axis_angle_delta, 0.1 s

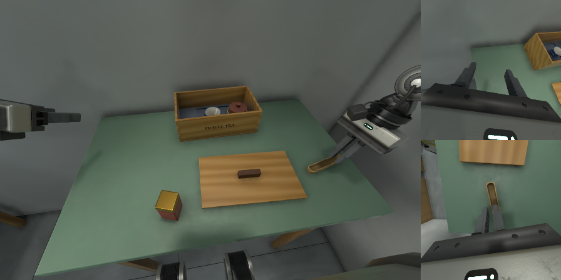R 322 -383 56, -6 25 -97, 97 24 0, 10. L 472 294 158, 71 -29 -65, -38 -93 0, 64. Base. Head -9 49. Camera 117 -12 416, 65 -10 -75, -15 -99 0

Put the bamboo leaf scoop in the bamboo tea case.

right position: 0.0 -0.1 -1.7
left position: 0.0 0.0 0.0
base: 0.0 0.0 0.0
